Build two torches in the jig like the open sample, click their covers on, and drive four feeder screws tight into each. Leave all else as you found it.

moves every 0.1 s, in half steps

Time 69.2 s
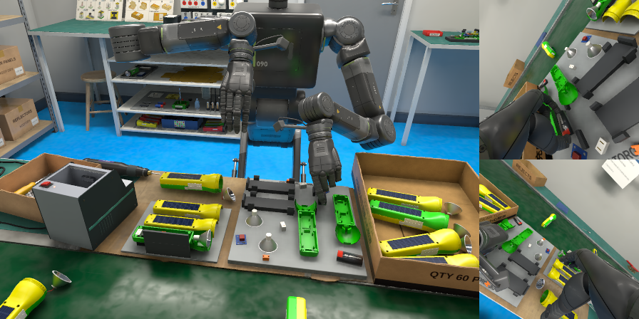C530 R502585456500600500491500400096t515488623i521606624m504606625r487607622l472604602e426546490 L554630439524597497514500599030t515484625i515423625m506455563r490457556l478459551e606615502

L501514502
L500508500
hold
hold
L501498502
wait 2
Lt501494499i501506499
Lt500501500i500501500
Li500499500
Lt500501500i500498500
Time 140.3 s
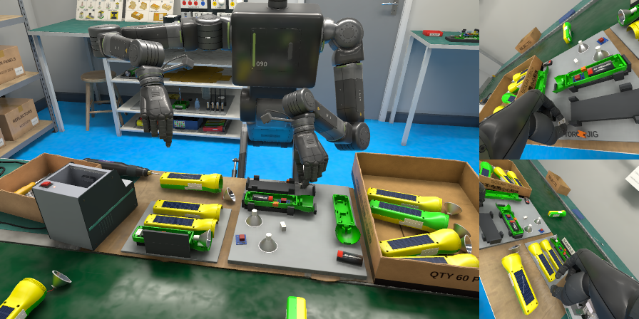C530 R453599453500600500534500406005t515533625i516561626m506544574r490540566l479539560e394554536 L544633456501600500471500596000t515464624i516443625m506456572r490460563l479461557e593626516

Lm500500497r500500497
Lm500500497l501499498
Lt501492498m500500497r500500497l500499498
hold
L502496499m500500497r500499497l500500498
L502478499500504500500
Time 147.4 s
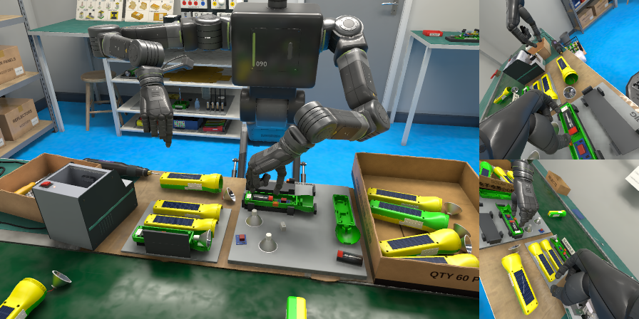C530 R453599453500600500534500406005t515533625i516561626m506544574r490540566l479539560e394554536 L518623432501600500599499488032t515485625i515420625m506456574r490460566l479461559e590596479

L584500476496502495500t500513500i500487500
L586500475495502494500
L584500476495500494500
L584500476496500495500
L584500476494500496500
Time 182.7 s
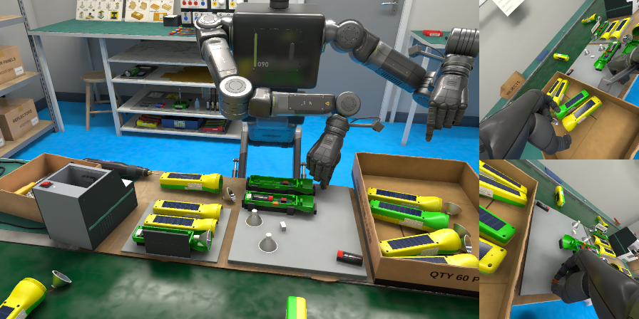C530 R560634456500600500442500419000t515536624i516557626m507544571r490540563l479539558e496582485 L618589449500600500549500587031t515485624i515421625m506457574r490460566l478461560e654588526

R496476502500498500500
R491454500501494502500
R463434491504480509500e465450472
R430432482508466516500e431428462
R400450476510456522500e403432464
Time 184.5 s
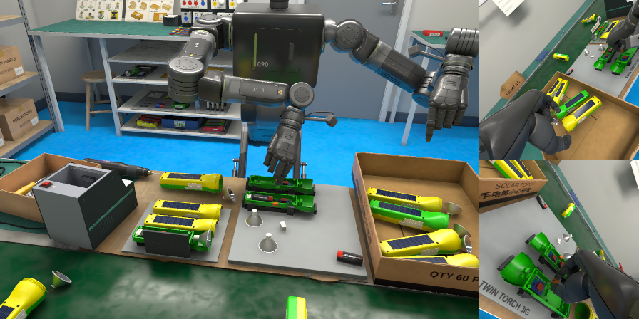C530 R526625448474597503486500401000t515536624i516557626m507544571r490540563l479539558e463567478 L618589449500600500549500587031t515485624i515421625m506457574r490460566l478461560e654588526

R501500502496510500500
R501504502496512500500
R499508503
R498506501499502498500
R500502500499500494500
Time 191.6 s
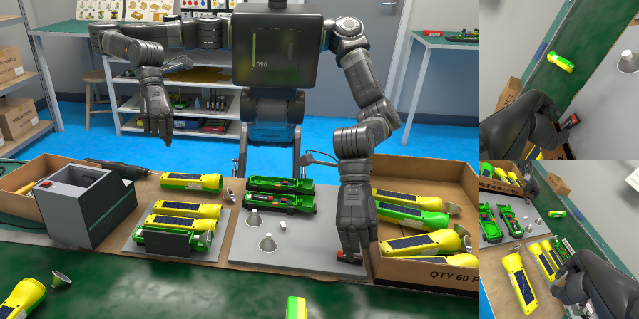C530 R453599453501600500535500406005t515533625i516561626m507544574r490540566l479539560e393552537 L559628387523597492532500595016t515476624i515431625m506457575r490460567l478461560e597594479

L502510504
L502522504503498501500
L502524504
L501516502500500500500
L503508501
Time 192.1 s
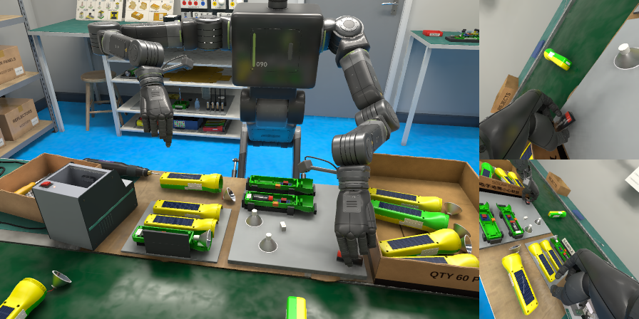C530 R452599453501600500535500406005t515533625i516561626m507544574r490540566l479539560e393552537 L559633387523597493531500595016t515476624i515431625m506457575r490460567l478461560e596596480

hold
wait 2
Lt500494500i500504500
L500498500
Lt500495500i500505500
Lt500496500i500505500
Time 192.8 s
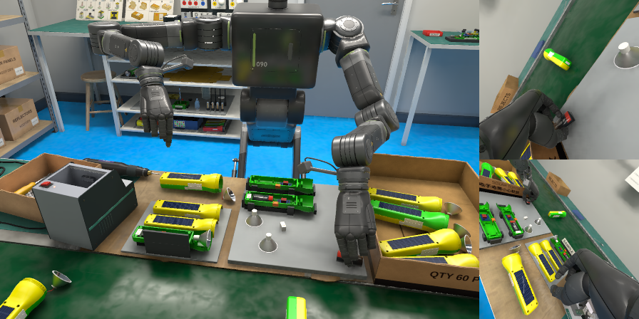C530 R452599453501600500535500406005t515533625i516561626m507544574r490540566l479539560e393552537 L559633387523597493531500595009t515470624i515435625m506457575r490460567l478461560e596596480

Lt500496500i500505500
Lt500499500i500501500
Lt501495498i501505498m500500499r500500499l501500499
Lt501491497i502509497m500500497r500500497l501500497
Lt501489496i502511496
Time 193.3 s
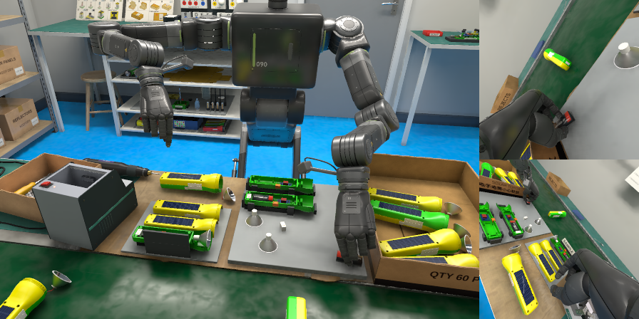C530 R452599453501600500535500406005t515533625i516561626m507544574r490540566l479539560e393552537 L559633387523597493531500595006t515469624i516438625m506457573r490460565l479461559e596596480

Li501510497m500500497r500500497l501500497
Lm500500497r500500497l501500497
Lt501489497m500500497r500500497
Lm500500497r500500497l500500498
Lm500500497r500500497l500500498
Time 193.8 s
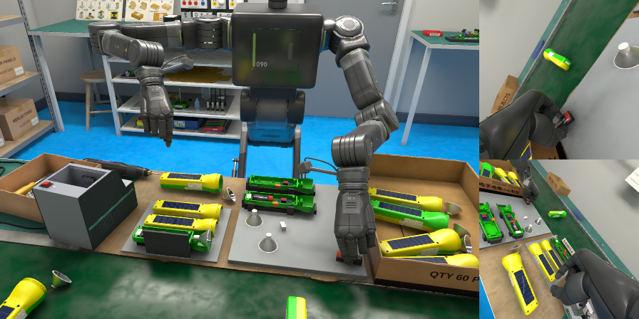C530 R453599453501600500535500406005t515533625i516561626m507544574r490540566l479539560e393552537 L559633387523597493531500595006t515468624i515438625m507456569r490460561l479461555e596596480

hold
L502494504m500500497r500499497l500499498
L501478506500508500500
L501462513500522500500m500500497
L499458531500550500500
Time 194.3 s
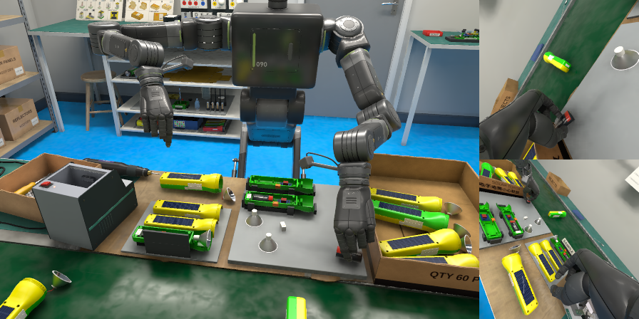C530 R452599453501600500535500406005t515533625i516561626m507544574r490540566l479539560e393552537 L559629388523597491537500593006t515468624i515438625m507456565r490459557l479460552e598595480

L498468552500574500500m500499498r499499499l500499499
L498482563500588500500
L498490563501594502500
L499496558501594502500i502511497r500498499l500499500
L498500556501592502500
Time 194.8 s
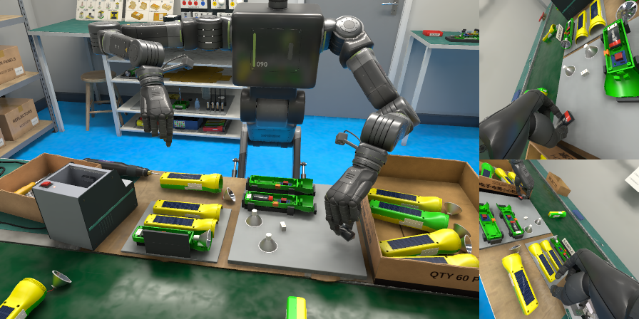C530 R453599454501600500535500406005t515533625i516561626m507544574r490540566l479539560e393552537 L557625401511597478590499544006t515468624i515438625m507455563r490458556l478459551e613595485

L498506556501584502500
L497510554501576502500
L498520543501556502500
L499528527501534502500
L500522513503516501500
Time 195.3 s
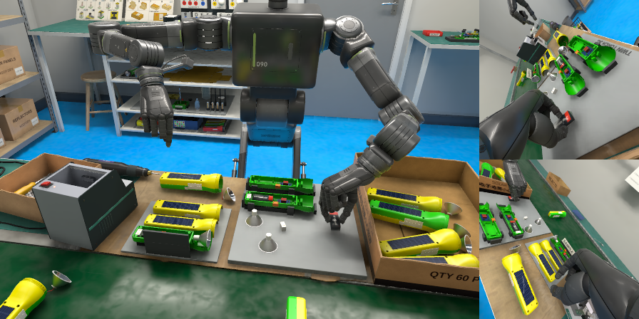C530 R453599453501600500535500406005t515533625i516561626m507544574r490540566l479539560e393552537 L556629412497597475599500489006t515468624i516438625m507455563r490457556l478458551e615595486

hold
L501498502
hold
hold
L503506501499500498500
L501512502
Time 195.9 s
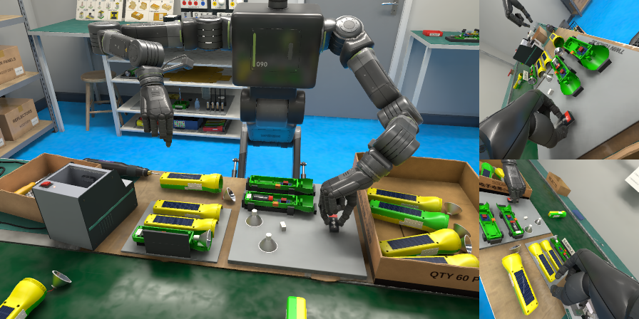C530 R453599453501600500535500406005t515533625i516561626m507544574r490540566l479539560e393552537 L556631413497597476599500486006t515468624i516438625m507455563r490457556l478458551e614595486

L501514502
L501508502
hold
hold
Lt501492498i501508497
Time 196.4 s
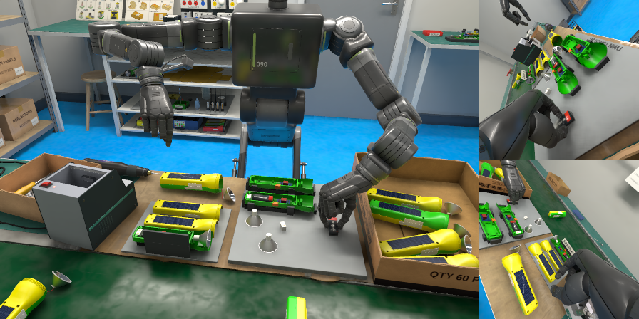C530 R453599453501600500535500406005t515533625i516561626m507544574r490540566l479539560e393552537 L556633413497597476599500486006t515468624i516438625m507455563r490457556l478458551e614596486

Lt500497499i500503499
Lt500501500i500499500
Lt500501500i500499500
Lt500502500i500498500
Lt500502500i500498500
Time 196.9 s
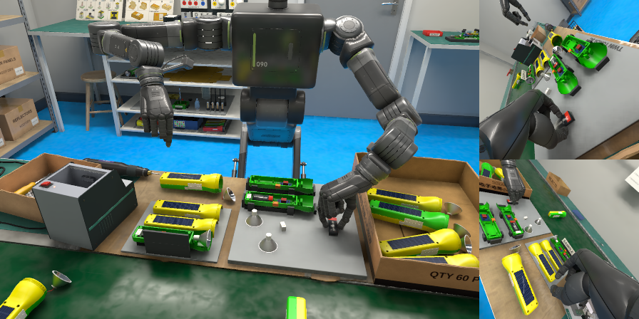C530 R453599453501600500535500406005t515533625i516561626m507544574r490540566l479539560e393552537 L556633413497597476599500486010t515471624i516436625m507455563r490457556l478458551e614596486

Lt500503500i500497500
Lm500501504r500501502l500501501
Lm500501506r500502506l501502505
L501492502t500501500i500499500m500500506r500501504l500501503
L501484502m500500506r500503504l501501505
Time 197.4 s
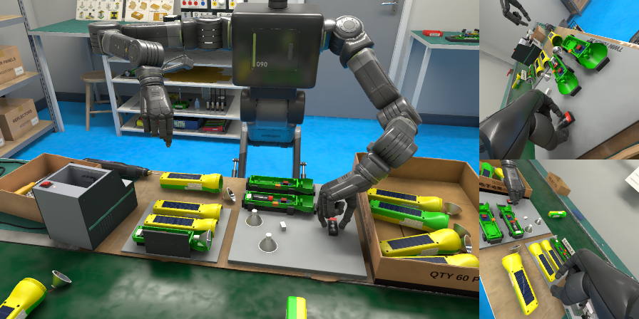C530 R453599453501600500535500406005t515533625i516561626m507544574r490540566l479539560e393552537 L556632413497597476599500486014t515473624i516433625m507456569r490459560l478460555e614596486

L503476501m500500505r500502504l501501504
L503472501m500501503
L503480501m499500502l500500502
Lr500500502
Ll500500501
L501498502m500500501r500499501
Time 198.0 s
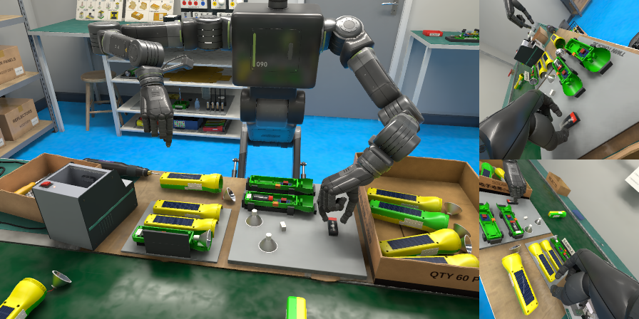C530 R453599453501600500535500406005t515533625i516561626m507544574r490540566l479539560e393552537 L556628413497597476599500486014t515473624i516432625m506457573r490461565l478461559e614594485

Li499500500r500499501
L501496502502492499500t500507500i499494500
L500492500504476500500t500513500i500488500
L500492500507452501500t500516500i500484500
L500494500512426501500i500489500
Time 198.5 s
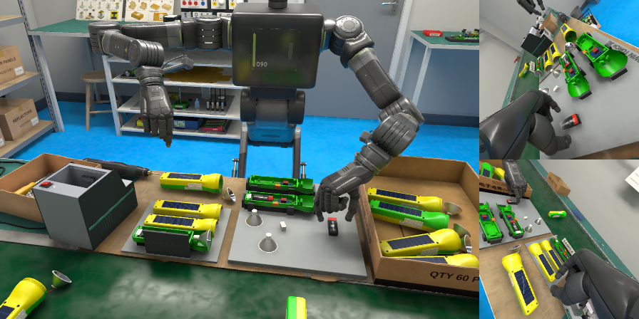C530 R453599453501600500535500406005t515533625i516561626m507544574r490540566l479539560e393552537 L556627412502598480600500510035t515487624i515418625m506457574r490460566l478461560e616595486

L499494498512408503500
L499494498512400507500
L501496497511400510500
L501496497512400512500
L501496497510404511500
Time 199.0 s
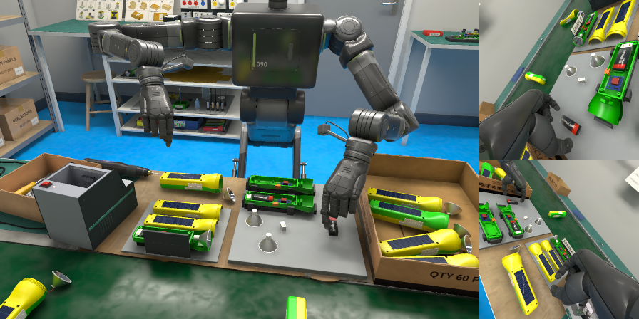C530 R453599453501600500535500406005t515533625i516561626m507544574r490540566l479539560e393552537 L556627412506600496557500582040t515491624i515416625m506457574r490460566l478461560e615601491

L502494499505412511500
L503498501502428510500
L503504501502450508500
L503508501502472504500
L503504501501488502500
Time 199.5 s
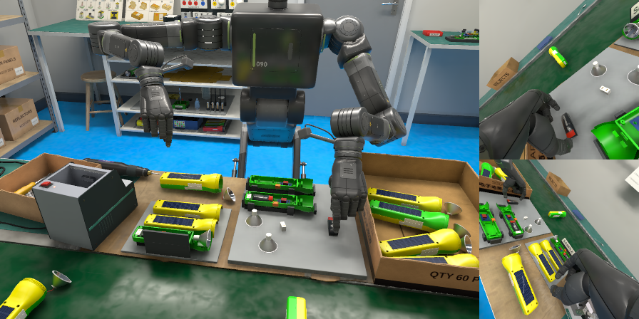C530 R452599453501600500535500406005t515533625i516561626m507544574r490540566l479539560e393552537 L556628412501600500514500599040t515491624i515416625m506457574r490460566l478461560e609606492

hold
hold
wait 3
L501512502
L499524503
L500528504
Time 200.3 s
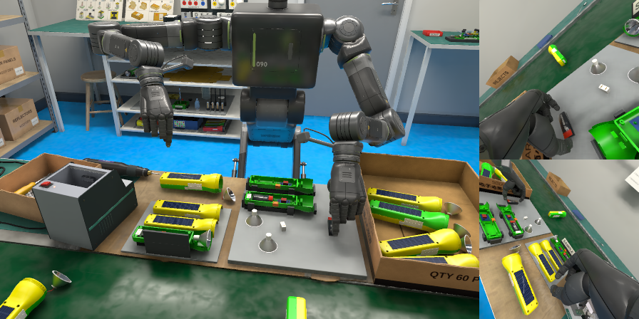C530 R453599453501600500535500406005t515533625i516561626m507544574r490540566l479539560e393552537 L556631412500600500513500599040t515491624i515416625m506457574r490460566l478461560e608607493

L501518502
L503508501
hold
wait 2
Lt500494500i500505500
L502498504
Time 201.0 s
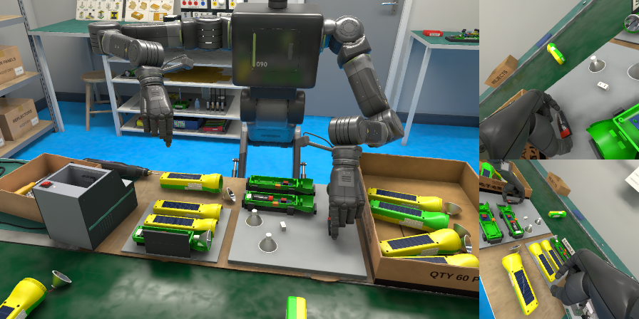C530 R452599453501600500535500406005t515533625i516561626m507544574r490540566l479539560e393552537 L556633412500600500513500599038t515490624i515417625m506457574r490460566l478461560e608608494

Lt500495500i500505500
Lt500496500i500505500
Li500505500
Lt500498500i500503500
Lt501493499i501506499m500500498r500500498l500500498
Lt501489499i501511499m500500497r500500497l501500497
Lm500500497r500500497
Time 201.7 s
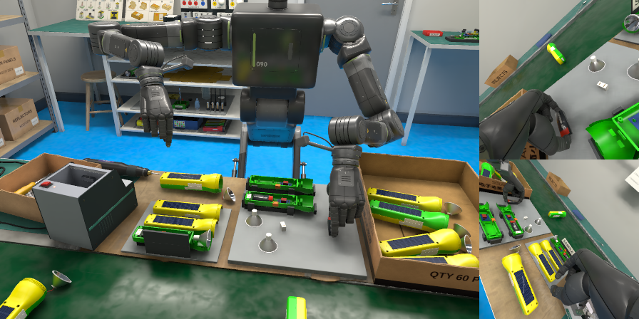C530 R452599453501600500535500406005t515533625i516561626m507544574r490540566l479539560e393552537 L556633412500600500513500599030t515485624i515422625m506457572r490460564l479461558e608608494

Lt501488499i501512499m500500497r500500497l501499497
Li501512498m500500497r500500497
Lm500500497r500500497l500500498
Lm500500497r500500497l500500498
L501494502500502500500
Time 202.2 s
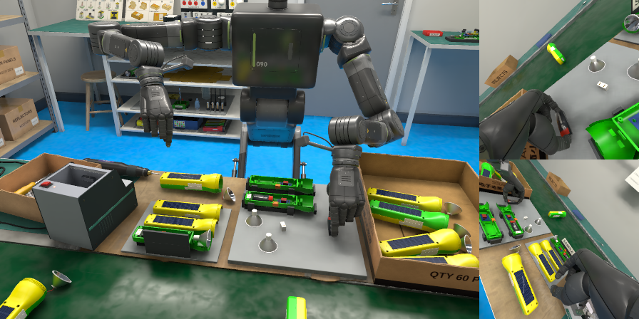C530 R452599453501600500535500406005t515533625i516561626m507544574r490540566l479539560e393552537 L556633412500600500513500599030t515485624i515423625m506457568r490460560l479460554e608608494

L501476502500504500500t500487498m500500497r500499497l500499498
L496454506500512500500
L476436529498536501500m500500497l500499498
L452434558500562500500t501488499m500499498r499499499
L435452577500582500500
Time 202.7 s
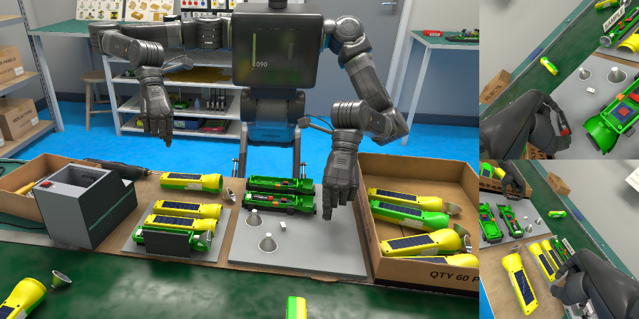C530 R453599453501600500535500406005t515533625i516561626m507544574r490540566l479539560e393552537 L551622418501600499536500593030t515485624i515423625m506456564r490459557l478459551e611605492

L428478582500592500500
L428494582501596502500m500499499r500498499
L428498582501598502500
L427498585501596502500
L424500588501594502500
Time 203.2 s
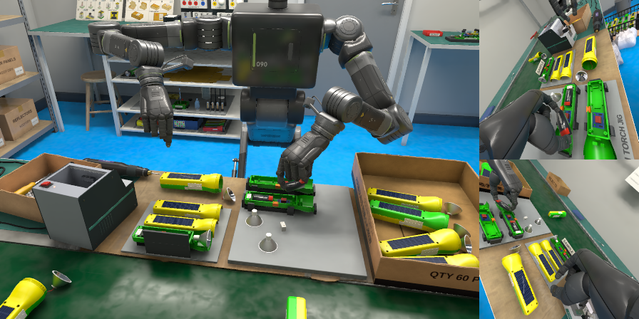C530 R453599453501600500535500406005t515533625i516561626m507544574r490540566l479539560e393552537 L533619438500600499593500537031t515485624i515423625m506455562r490457556l478459551e611603490

L427502585501582502500
L435508574501566502500
L454522553503542501500
L476528529500522500500
L493522512500508500500
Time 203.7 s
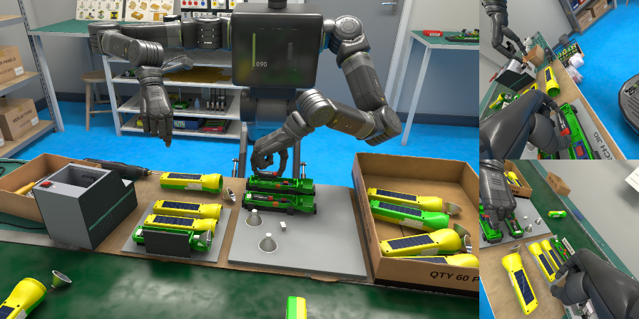C530 R452599453501600500535500406005t515533625i516561626m507544574r490540566l479539560e393552537 L518623454500600499599500488031t515485624i515423625m506455562r490457556l478459551e602603487

hold
hold
hold
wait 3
L502500504
L499502503502502499500
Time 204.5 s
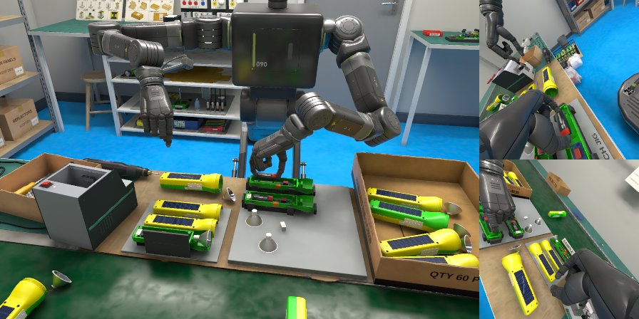C530 R452599453501600500535500406005t515533625i516561626m507544574r490540566l479539560e393552537 L518625454500600499599500487031t515485624i515423625m506455562r490457556l478459551e602604488

L499504503
L501506502
L501508502
L503508501
L503508501
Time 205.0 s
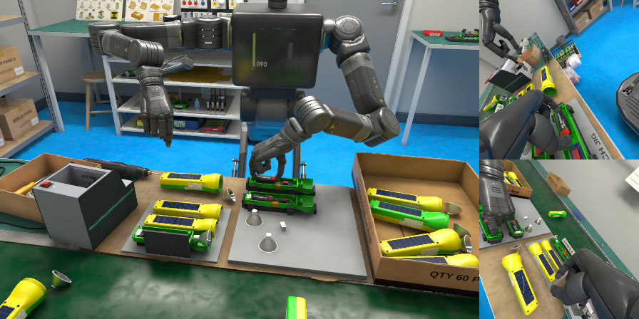C530 R452599453501600500535500406005t515533625i516561626m507544574r490540566l479539560e393552537 L518627454500600500599500486031t515485624i515423625m506455562r490457556l478459551e602605488

L503508501
L501506502
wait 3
L503500501t500494499i500506499
Lt500499500i500500501
Lt500501500i500499500
Lt500502500i500499500
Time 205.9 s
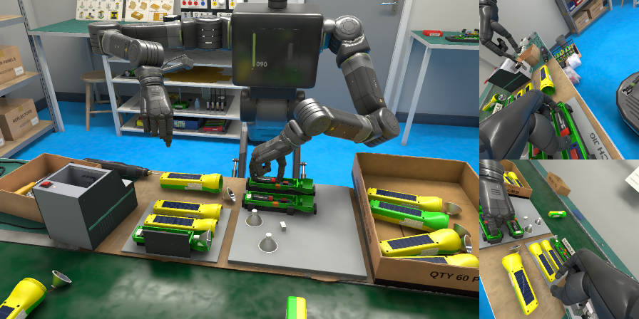C530 R452599453501600500535500406005t515533625i516561626m507544574r490540566l479539560e393552537 L518629454500600500599500487034t515487624i515421625m506455562r490457556l478459551e602605489

Lt500502500i500498500
Lt500503500i500498500
Lt500502500
Lm500501504r500501502l500502502
L501494502m500501505l501502502
L501488502i500499500m500502507r500502506l501501505
L501478502m500500506r500501504
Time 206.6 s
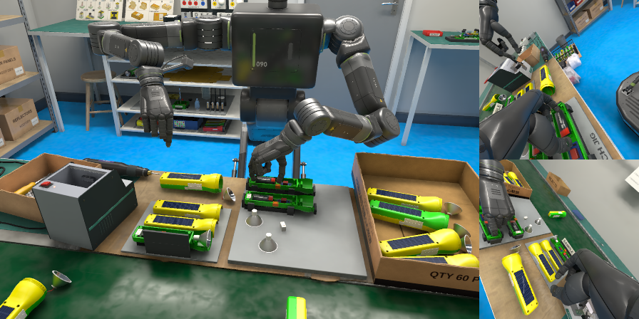C530 R453599453501600500535500406005t515533625i516561626m507544574r490540566l479539560e393552537 L518628454500600500599500487036t515489624i515419625m506456568r490458559l479461554e602605488

L501472502t500499500m500500505l500500502
L503474501m500500504r500500502l500500502
hold
Lr500500502
Lr500500502l500500502
L501498502r500500502
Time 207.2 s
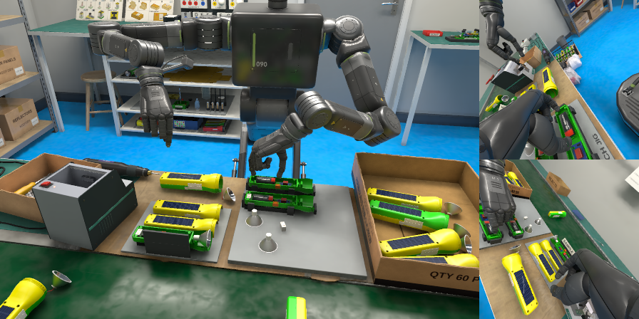C530 R452599453501600500535500406005t515533625i516561626m507544574r490540566l479539560e393552537 L518624454500600500599500487036t515488624i515418625m506457574r490459564l478461558e602603487

hold
L501498502499502498500r500501501
Lr500501501l501500501
L501498502500500500500
hold
hold
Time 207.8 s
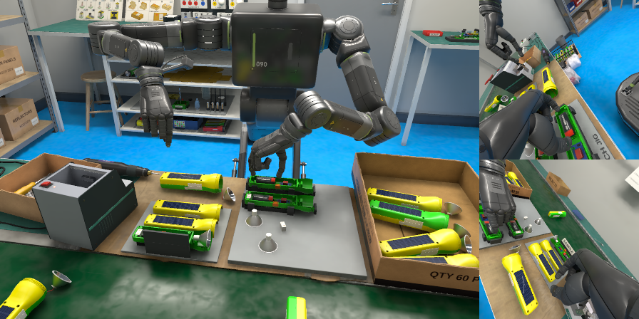C530 R452599453501600500535500406005t515533625i516561626m507544574r490540566l479539560e393552537 L518624454501600500599499486036t515488624i515418625m506457574r490460566l479461560e601603487

hold
Lt500495500i500505500
hold
Li500505500
Lt500496500i500505500
Lt500496500i500505500
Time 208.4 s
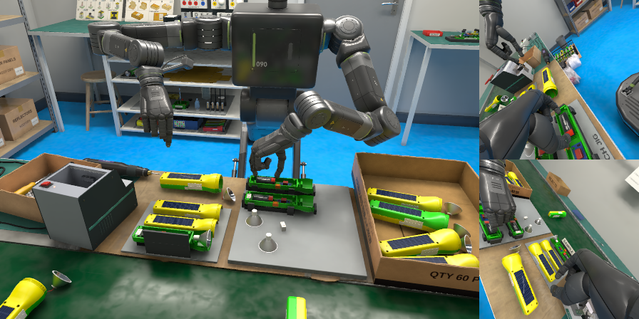C530 R452599453501600500535500406005t515533625i516561626m507544574r490540566l479539560e393552537 L518624454501600500599499486026t515482624i515425625m506457574r490460566l479461560e601603487

Lt500496500i500506500
Lt500496500i500506500
Lt500496500i500506500m500500501
Lt500496500i500506500
Lt500495500i500506500
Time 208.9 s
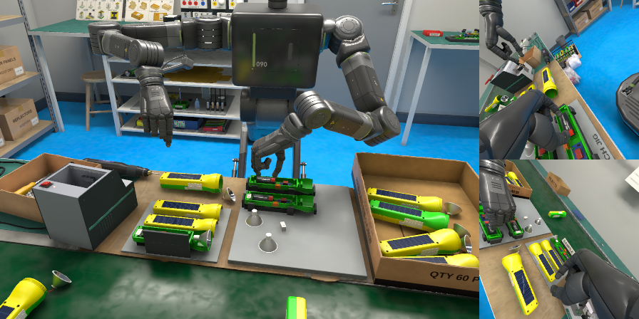C530 R452599453501600500535500406005t515533625i516561626m507544574r490540566l479539560e393552537 L518624454501600500599499486016t515476625i515434626m506457574r490460566l479461560e601603487

Lt500495500i500506500
Lt500495500i501506500
Lt500495500i501506500
Lt500495500i501506500
Lt500495500i501506500
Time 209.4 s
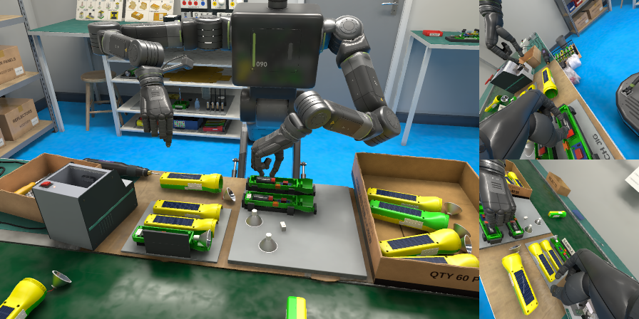C530 R452599453501600500535500406005t515533625i516561626m507544574r490540566l479539560e393552537 L518624454501600500599499486004t515469625i516443626m506457575r490460566l479461560e601603487

Lt500495500i501506500
Lt500495500i501506500
Lt500495500i500504499
L503498501t500494500
Lt500494500
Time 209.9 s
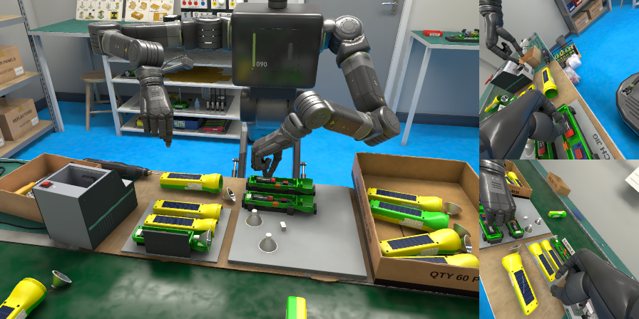C530 R452599453501600500535500406005t515533625i516561626m507544574r490540566l479539560e393552537 L518624454501600500599499486000t515463625i517451625m506457575r490460566l479461560e601603487

Lt500497499i500499500
hold
Lt500498499
Lt500496499i500501500
Lt500495499m500500499r500500499l500500499
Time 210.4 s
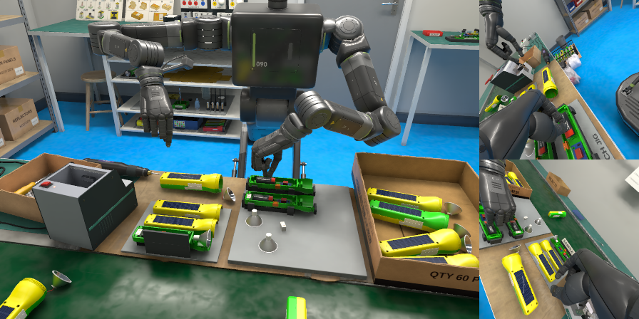C530 R452599453501600500535500406005t515533625i516561626m507544574r490540566l479539560e393552537 L518624454501600500599499486000t515462625i517450625m506457575r490460566l479461560e601603487

L503500501
Lt501494498i501504499m500500497r500500498l500500498
L503498501499500503500m500500497r500500497l500500497
Lm500500497
L503498501m500500497r500499498l500499498
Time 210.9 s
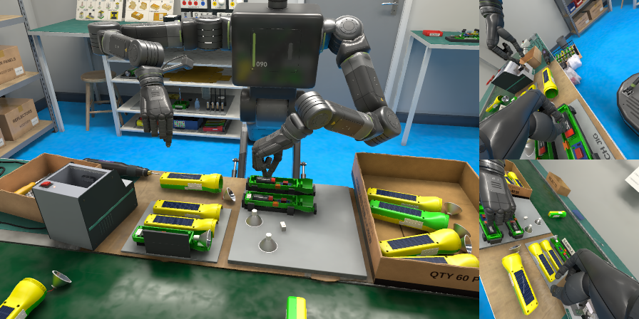C530 R453599453501600500535500406005t515533625i516561626m507544574r490540566l479539560e393552537 L518624454500600500599500486000t515461624i517450625m506457570r490460562l479460556e602604487

Lr500499498
hold
Ll500500499
hold
L501502502
L501506502
L501506502i500504499m500499499
hold
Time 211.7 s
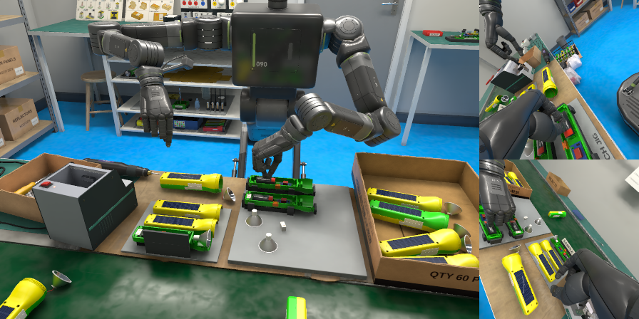C530 R452599453501600500535500406005t515533625i516561626m507544574r490540566l479539560e393552537 L518625454500600500599500486000t515461624i517450625m506456569r490459561l478460555e602604488

Lt500496499
Li500503499
L503498501t500496498i500502499l501500500
Lt501496498i501501499m500501501l501500501
Lt500497499m500501502r500500501
Lt500496499
L503498501
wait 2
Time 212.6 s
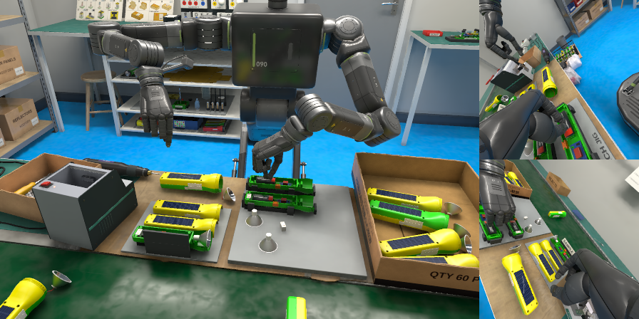C530 R452599453501600500535500406005t515533625i516561626m507544574r490540566l479539560e393552537 L518625454500600500599500486000t515463625i518452625m506457570r490459562l479460556e602604488

L503500501i500499500
L503506501
L503512501
L501514502t500496498
L501514502t500493497i500502499
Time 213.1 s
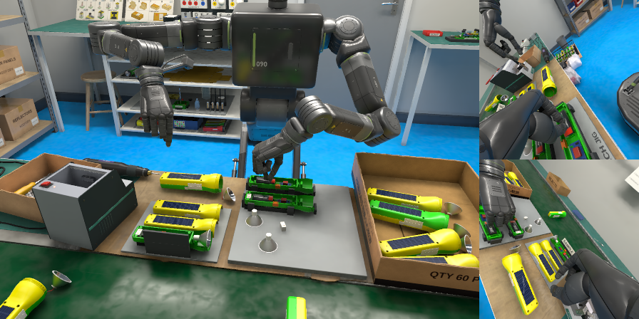C530 R453599454501600500535500406005t515533625i516561626m507544574r490540566l479539560e393552537 L518627454499600499599500486000t515463624i518452625m506457570r490459562l479460556e602604488

Lt502483493i502513494m500500499
L501514502t503473487i505522487m500500497r500499498l500500498
L501514502t504472487r500500497
Lt504473487i506519487m500500497r500500497l500500498
L503512501i506521488m500500497r499499497l500499498
